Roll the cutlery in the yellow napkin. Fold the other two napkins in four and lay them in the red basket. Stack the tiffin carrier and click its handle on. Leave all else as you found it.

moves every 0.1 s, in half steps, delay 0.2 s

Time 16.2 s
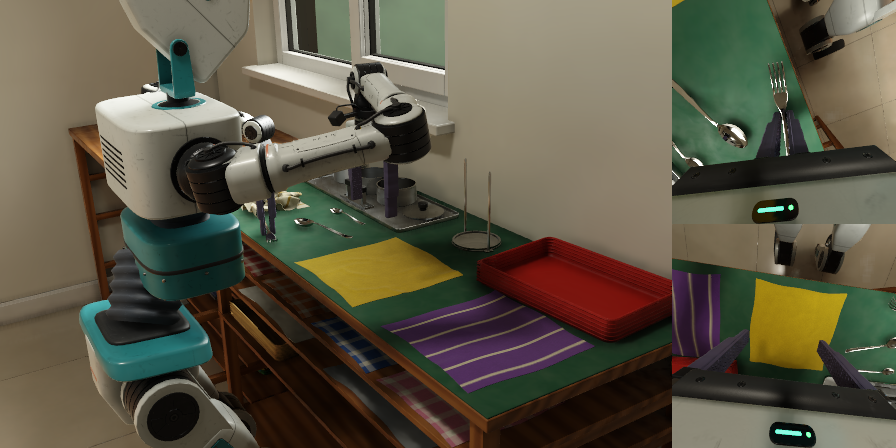C521 R511637629500600500453500588128e521580555 L447677702500600500403500476012e381596734

L500498500500500500497
R503500495500506500500 L500494500
R505500485500512500494 L500488500
R509502477500518500500 L500482500
R510502472500524500489 L500476500
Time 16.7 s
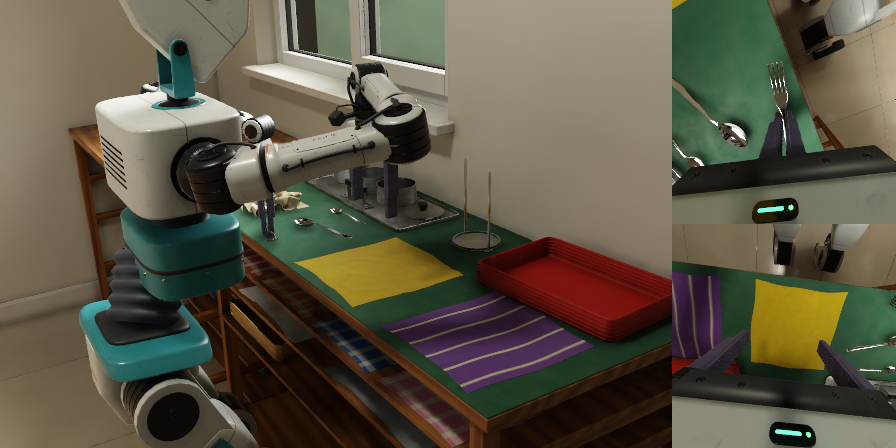C521 R512637628500600500456500590128e521580554 L447676702500600500403500476006e381596734

R513502468500528500500 L500474500
R514502466500528500484 L500476500
R514502464500528500500 L500478500
R512504464500530500494 L500480500
R512504464500530500500 L502482498500498502500
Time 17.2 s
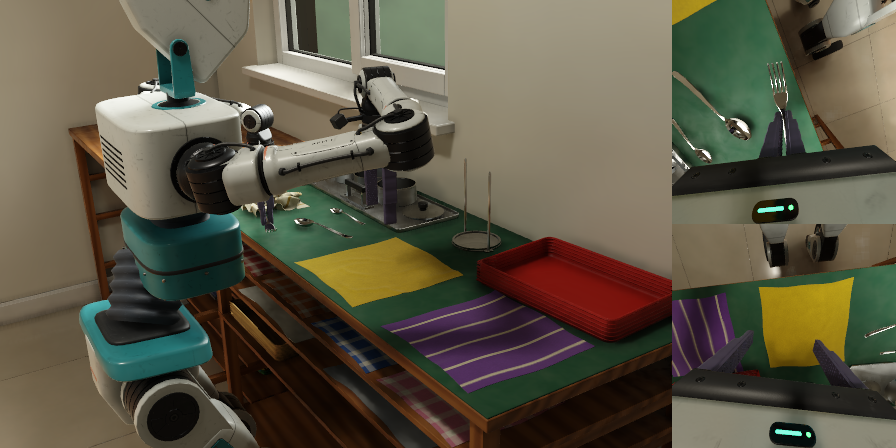C521 R515638619500600500478500598112e521580546 L447670702500600500403500476006e380595734

R513504462500528500494 L505484495
R515504460498528502500 L513486489500496500500
R514506458498528502493 L521488480500494500500
R514506456500530500500 L529488470500494500500
R514508454500530500494 L537488463500494500500
